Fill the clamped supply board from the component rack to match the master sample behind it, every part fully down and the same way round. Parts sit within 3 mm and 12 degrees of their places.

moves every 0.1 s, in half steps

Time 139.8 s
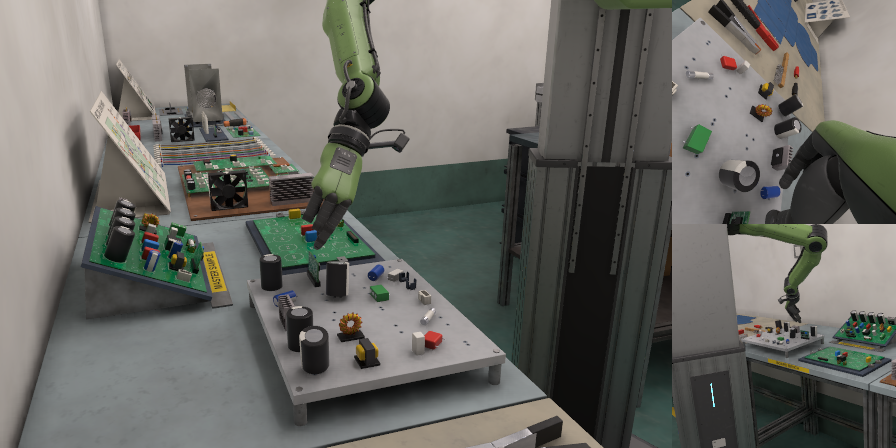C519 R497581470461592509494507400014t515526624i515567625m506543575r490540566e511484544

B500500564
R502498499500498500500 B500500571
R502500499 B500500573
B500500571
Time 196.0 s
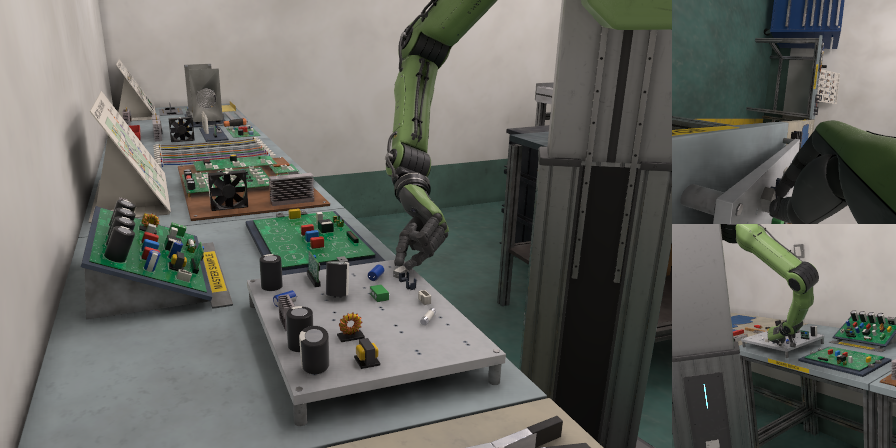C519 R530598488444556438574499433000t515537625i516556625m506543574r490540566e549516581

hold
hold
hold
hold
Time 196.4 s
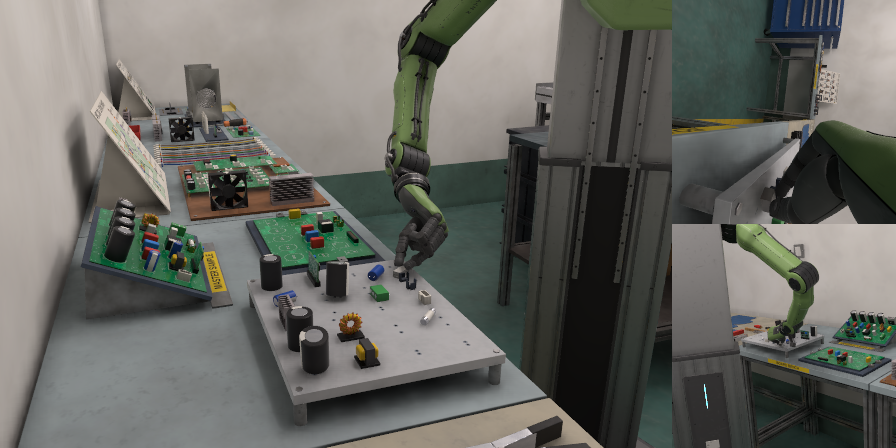C519 R530598488445556438574500433000t515537625i516556625m506543574r490540566e549516581

hold
R500500500t500492500i499509500
R500498500t500491500i499510500
Ri499509500
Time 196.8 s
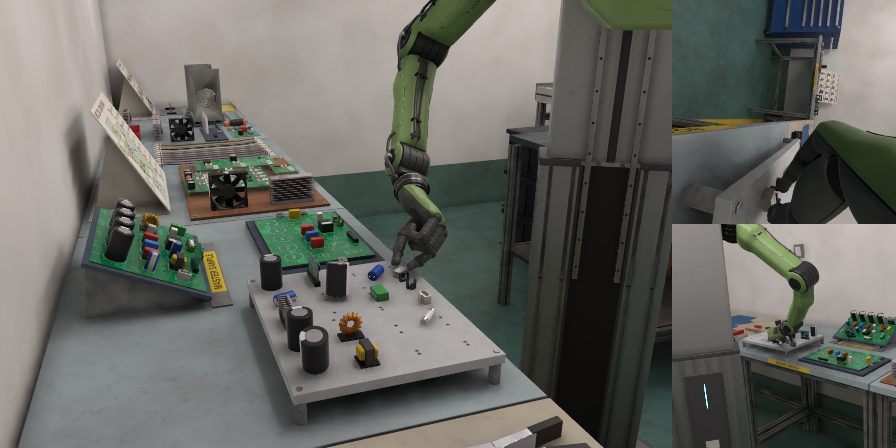C519 R530598487445556438574499433008t515530625i515564625m506543574r490540566e549516581

R500498500i500504500
Ri500501500
R500500500
R500502500
R501504498500502500500
R501506498500504500500
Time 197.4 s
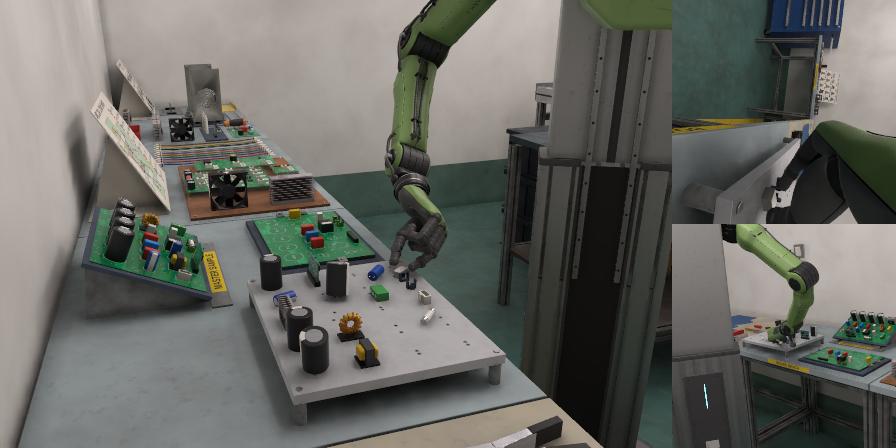C519 R530598487444556439574500433011t515528625i515566625m506543574r490540566e549516581

R501506498
R498506499502502501500
R498506499502502501500
R498504499500502500500
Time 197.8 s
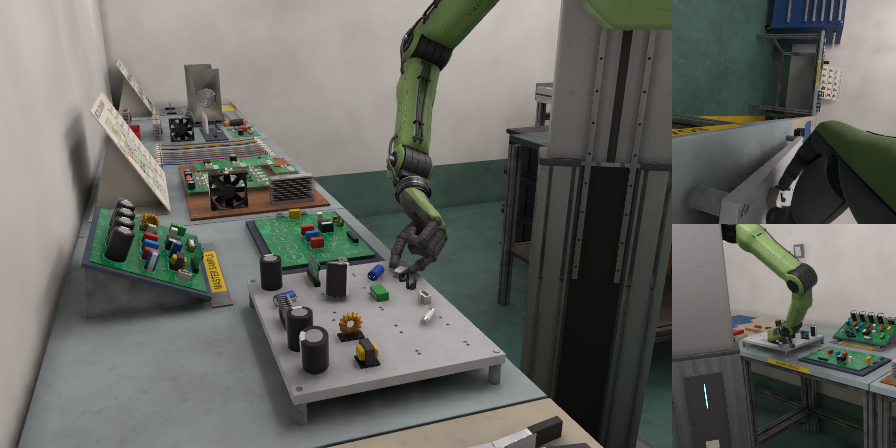C519 R530600487443556440572500431011t515528625i515566625m506543574r490540566e551518580

R501504498
hold
hold
R500500500500500500500
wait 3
R500502500t500505500i500497501
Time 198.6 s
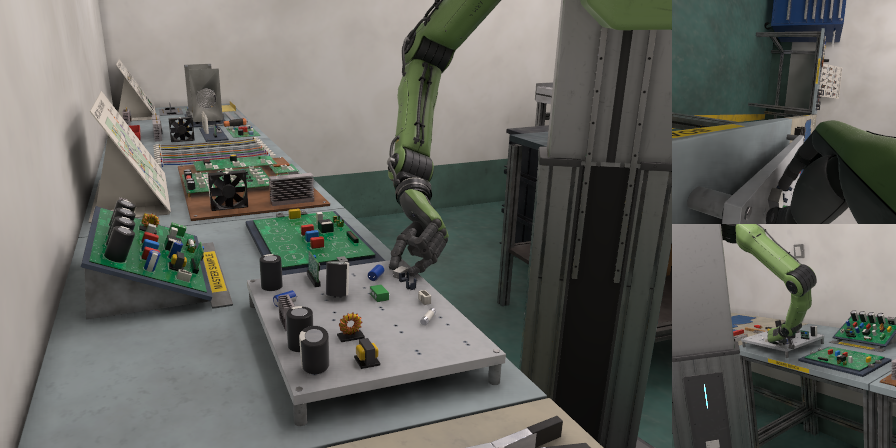C519 R530600487442556441572500430011t515528625i515566625m506543574r490540566e551518580

R499502502499500502500t500506500
R499502502t500506500i500495500
R500502500t500506500i501493500
Rt500505500i501493500
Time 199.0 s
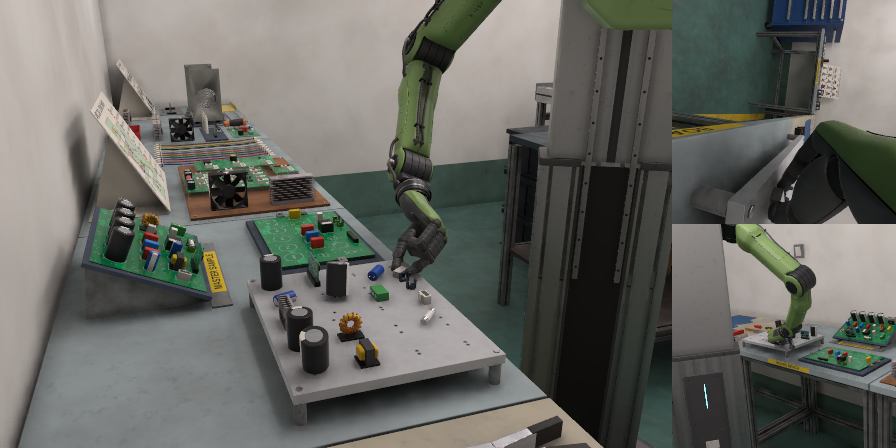C519 R530601487442555440572500430003t515534625i516561626m506543574r490540566e552519580

Rt500504498i500495498
Rt501511495i501489495m500500498r500500498
Rt502519492i503482492m500500497r500500497
Rt502521492i503481492m500500497
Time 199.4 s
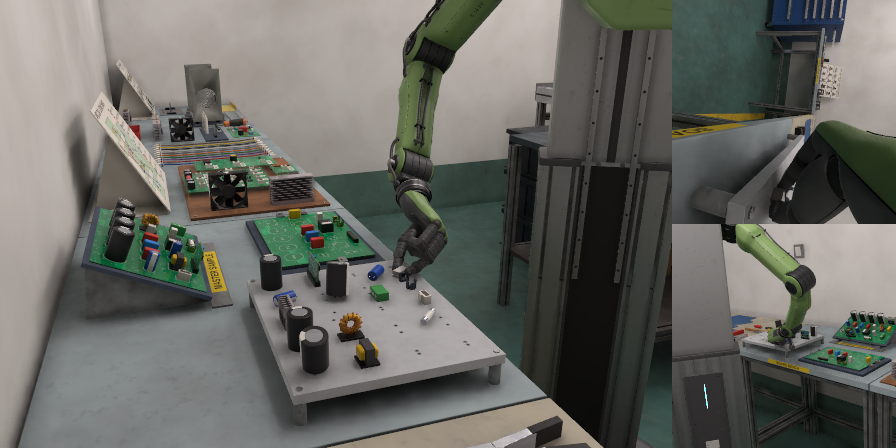C519 R530601487442555440572500430001t515536624i516559625m506544572r490540564e552519580

Rm500500497r500500497
Rt502519493m500500497r500500497
Rm500500497
Rt503519493m500500497r500501497
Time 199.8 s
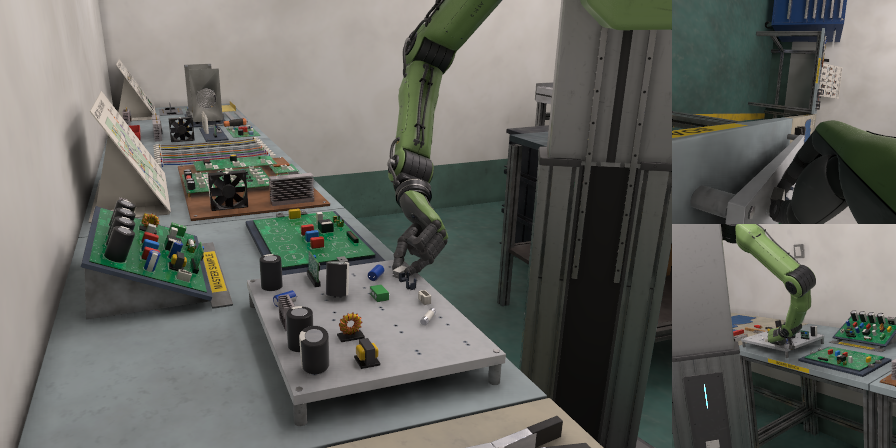C519 R530601487442555440572500430001t515536624i516559625m507544569r490540560e552519580

hold
Rm500500497r500501497
R500494500503500497500
R498486499507498495500m500500497r500501498
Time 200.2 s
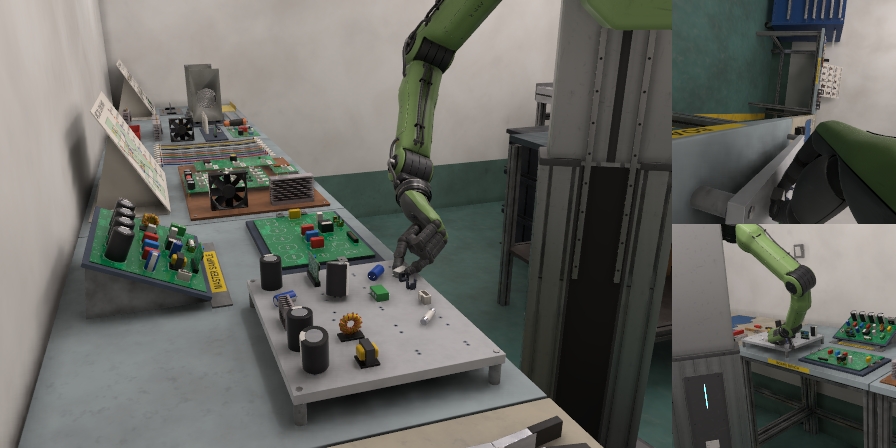C519 R530600487442556441572500430001t515536624i516559625m507544566r490542557e551518580

R497476497512498489500
R498470499513496485500
R500468506511494478500m500501498r500501499
R501470511505492470500
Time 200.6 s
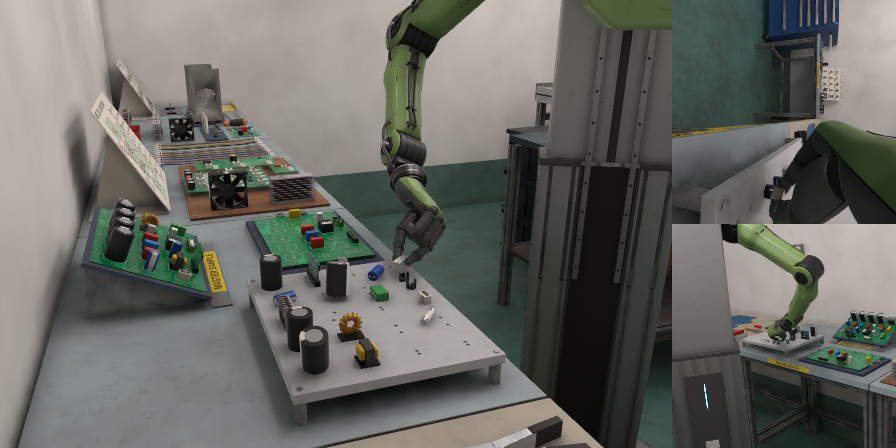C519 R530595488450567444574498432001t515536624i516559625m507544564r490543556e541510580

R500476518503492466500
R496482523504494464500
R489486522506498466500
R480490523509500465500
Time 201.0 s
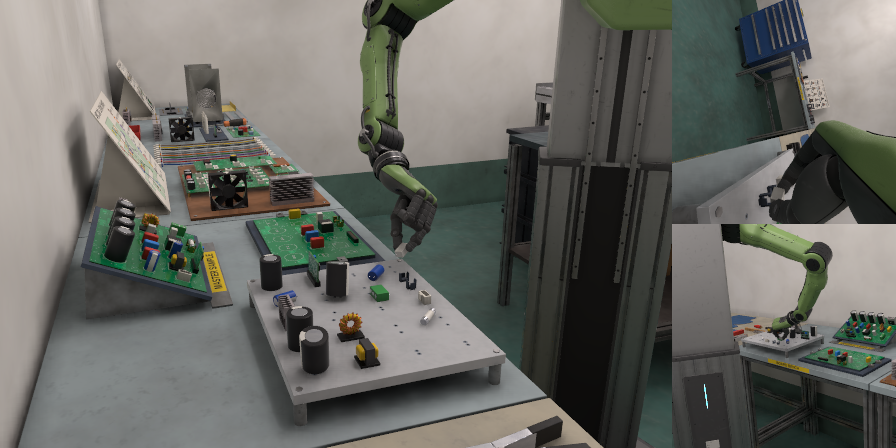C519 R530592492471578445574481435001t515536624i516559625m507545562r490543555e530500577

R476494524513504466500
R472496523515508468500
R469498524516510469500
R466498524518512470500
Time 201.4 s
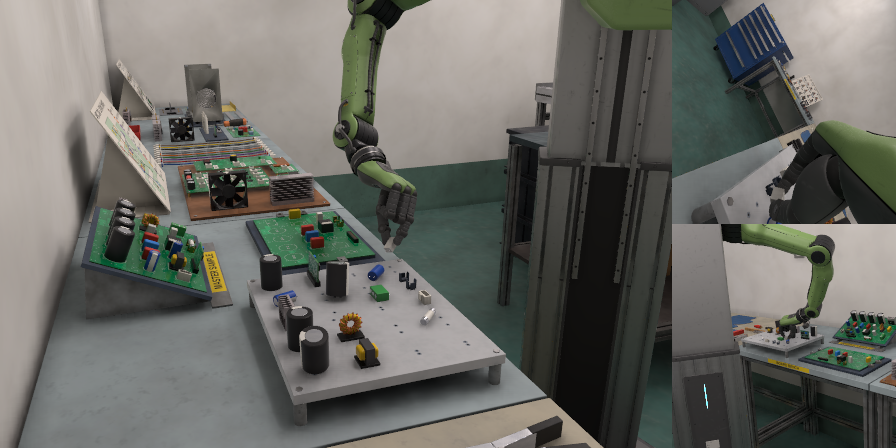C519 R525591497489588454565471429001t515536624i516559625m507545562r490543555e523494572

R464500524519516472500
R462500523518518473500
R463502521518520476500
R463502521517522477500
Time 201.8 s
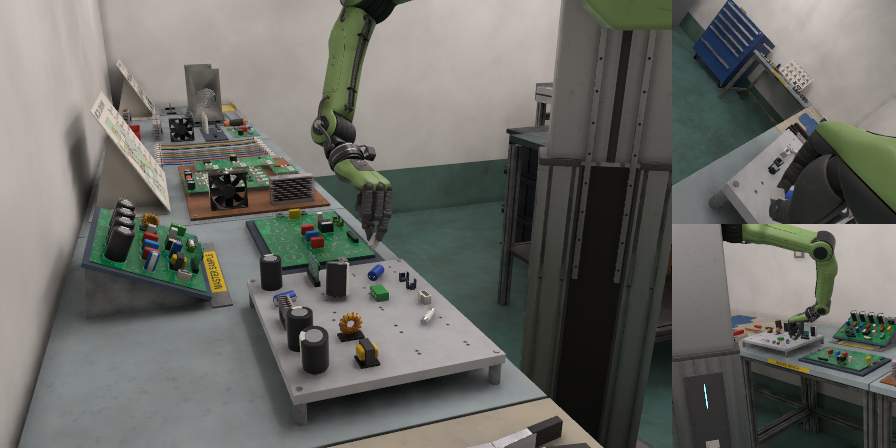C519 R517591503502594467549470418001t515536624i516559625m507545562r490543555e519491569

R460502521517524477500
R459500520515526479500
R459500520515526479500
R460500521514526480500
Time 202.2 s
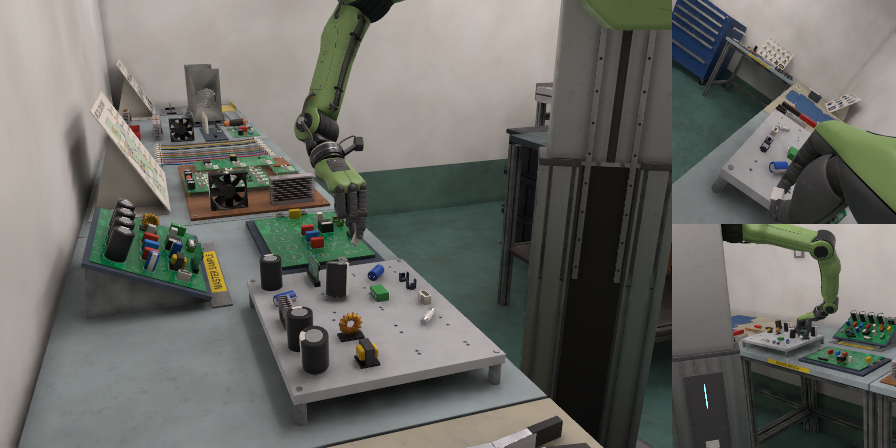C519 R509591508513596477529474408001t515536624i516559625m507545562r490543555e518490567

R462502520514528480500
R466502518513530482500
R467502519513530482500
R467502519513530482500
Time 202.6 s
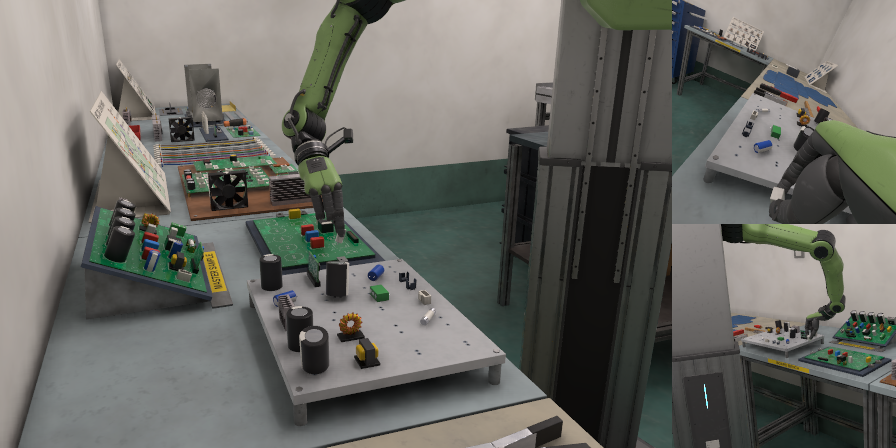C519 R502592512522596482506481402001t515536624i516559625m507545562r490543555e517490567

R467502519510530482500
R466502521509530484500
R468502522509532484500
R470502522509532484500
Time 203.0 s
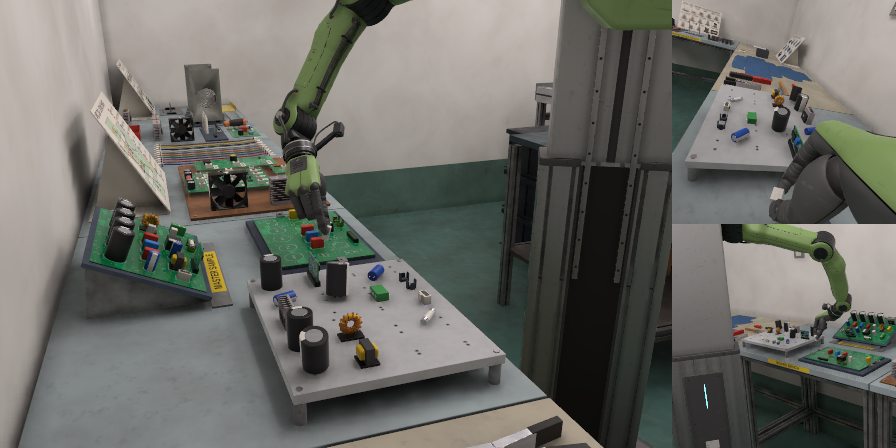C519 R495592517531594483482489402001t515536624i516559625m507545562r490543555e518492567

R472502523509532484500
R473502522507532482500
R475502520507532482500
R475502520506532484500
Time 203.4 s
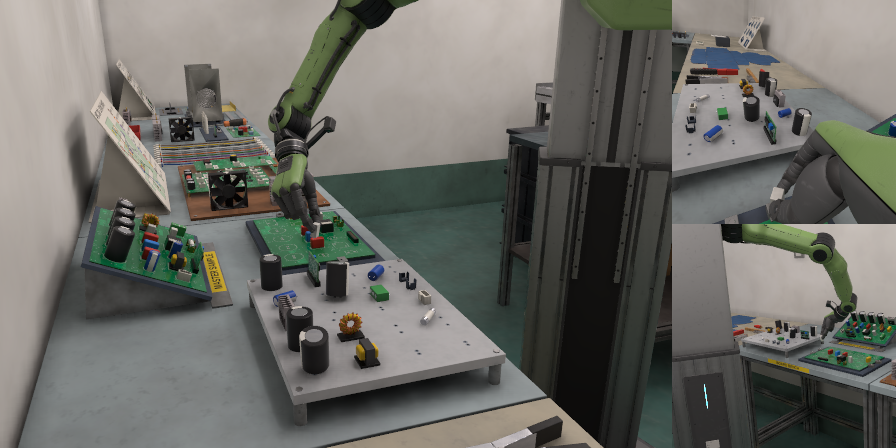C519 R490592521539590480459498409001t515536624i516559625m507545562r490543555e519493568

R475502523506532484500
R476502524506532484500
R474502528505534485500
R471502528505534485500
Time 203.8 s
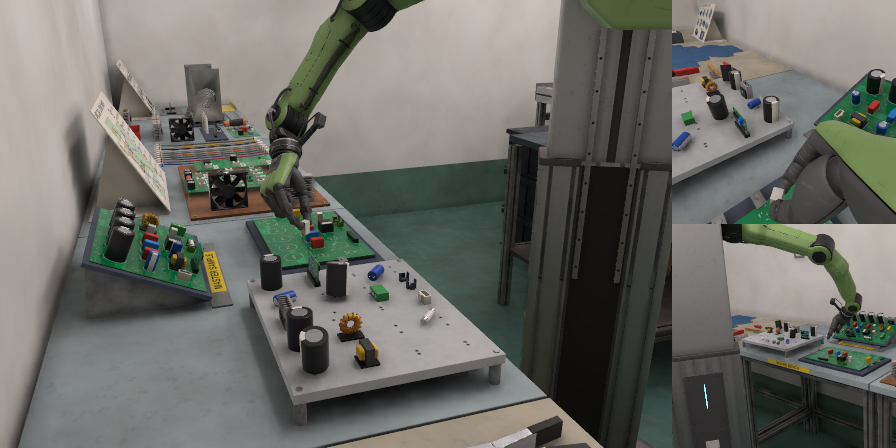C519 R485592526544586474439507421001t515536624i516559625m507545562r490543555e520494568

R471500528503534484500
R472498526502532483500
R475498523502528486500
R480500520502524489500
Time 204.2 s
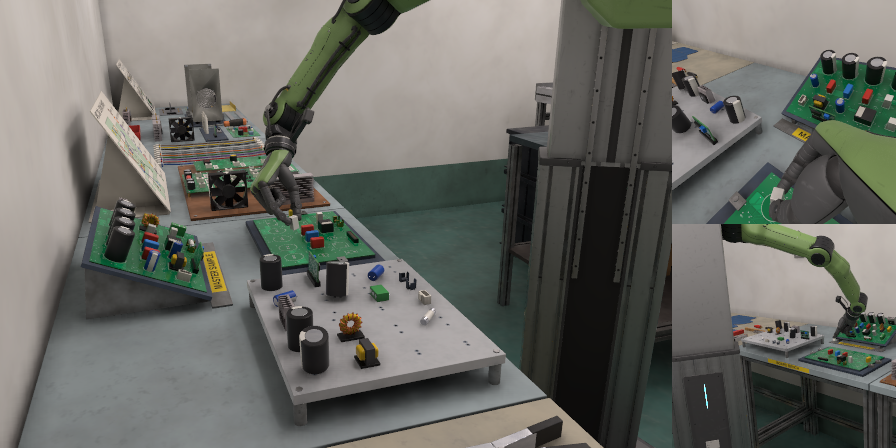C519 R479592531546581465424516437001t515536624i516559625m507545562r490543555e521496569

R485500514502518491500
R491500511500512494500
R495500506500506497500
R499500502
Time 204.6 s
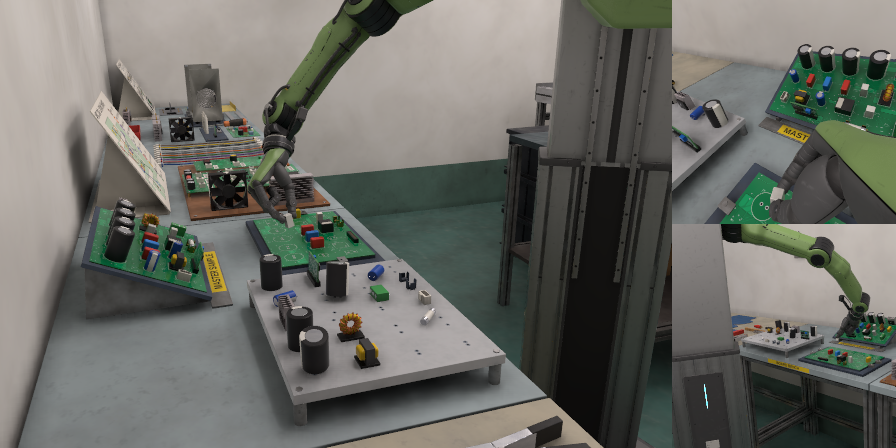C519 R477592533546579460419520445001t515536624i516559625m507545562r490543555e522496569

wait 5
R501500498
hold
hold
hold
B500500495
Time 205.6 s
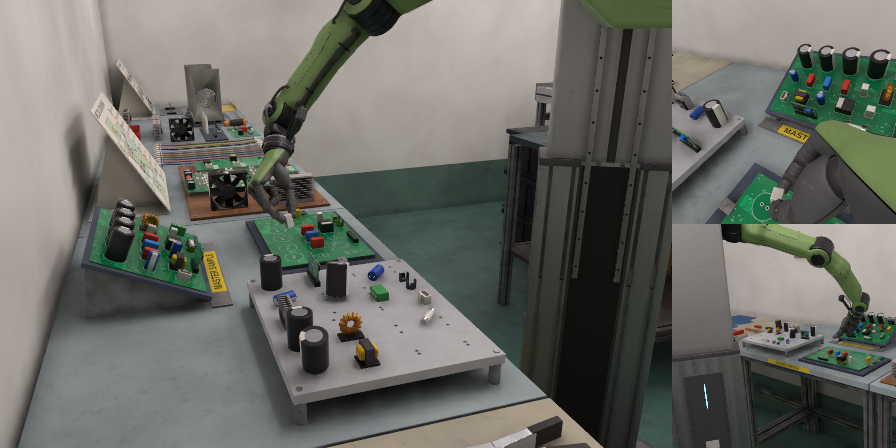C519 R477592533546579460419520445001t515536624i516559625m507545562r490543555e522496569

B500500481
R500500503 B500500462
B500500447
R501500506 B500500440
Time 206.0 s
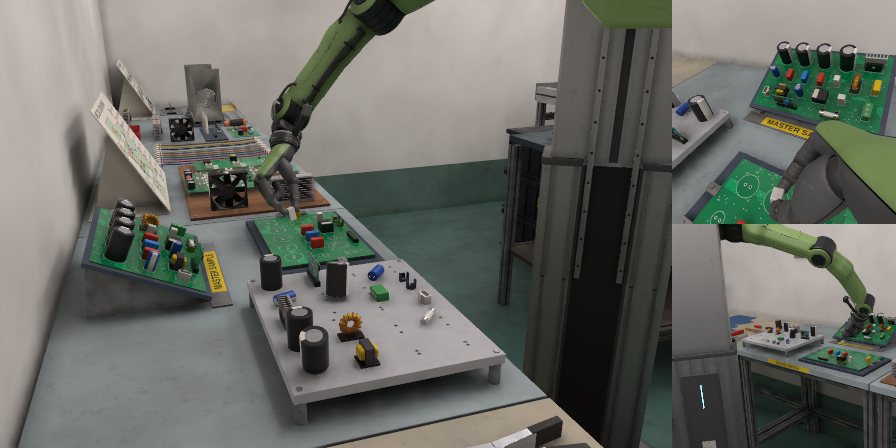C519 R478592548542579457414520453001t515536624i516559625m507545562r490543555e526496579

B500500444
B500500457
B500500476
R498500495
